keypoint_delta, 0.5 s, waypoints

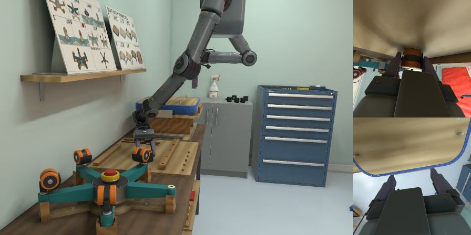R 124 162 1937, 0 100 0, 14 0 99, 94. L -129 433 1304, 20 71 -68, 96 0 29, 57. Base. Camera 474, 1 19 98, 100 -3 0

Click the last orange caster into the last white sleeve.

R500500500 L503478492494503505514503505 B500500500
